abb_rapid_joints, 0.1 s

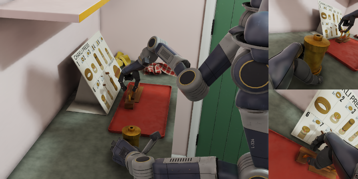R joints -34 50 79 87 -19 -74 -54, 565 -264 902, 0 0 -100, 100 9 0, 26, tips 15 27 124, 23 68 125, 6 67 125, -10 40 66, -22 39 60. L joints -3 -7 10 83 75 -57 -39, 429 58 824, 1 -79 -61, -96 17 -23, 77, tips 15 -1 124, 21 -93 125, 4 -92 125, -12 -93 122, -28 -94 108. Torso joints 639. Base. Camera 121 926 1511, 30 -85 -44, -94 -35 3
T_ROB_R: MoveAbsJ [-34.2,49.7,78.7,86.9,-19.2,-73.8,-54.1], vmax, fine, tool0;
T_ROB_R: g_MoveTo 26.1;
T_ROB_R: Set_thumb [15.2,26.6,124.2];
T_ROB_R: Set_index [23.4,68.0,125.2];
T_ROB_R: Set_middle [6.4,67.3,125.0];
T_ROB_R: Set_ring [-9.7,40.0,66.1];
T_ROB_R: Set_little [-21.6,39.1,59.8];
T_ROB_L: MoveAbsJ [-2.9,-6.5,10.5,83.2,75.4,-56.7,-39.2], vmax, fine, tool0;
T_ROB_L: g_MoveTo 76.5;
T_ROB_L: Set_thumb [15.2,-0.9,124.0];
T_ROB_L: Set_index [20.7,-92.5,125.3];
T_ROB_L: Set_middle [4.1,-92.4,124.9];
T_ROB_L: Set_ring [-12.3,-92.8,121.9];
T_ROB_L: Set_little [-27.6,-93.6,107.6];
Set_torso [638.6];
Set_base [0.0,0.0,0.0];

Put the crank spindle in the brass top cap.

T_ROB_R: g_MoveTo 19.6;
T_ROB_R: Set_thumb [15.2,30.6,124.2];
T_ROB_R: Set_index [23.4,64.0,125.2];
T_ROB_R: Set_middle [6.4,63.3,125.0];
T_ROB_R: Set_ring [-9.7,39.6,65.8];
T_ROB_R: Set_little [-21.4,39.1,59.9];
T_ROB_L: Set_thumb [15.1,-0.5,124.2];
T_ROB_L: Set_index [20.7,-92.5,125.4];
T_ROB_L: Set_middle [4.1,-92.2,124.8];
T_ROB_L: Set_ring [-12.2,-93.0,121.9];
T_ROB_L: Set_little [-27.4,-93.8,107.5];
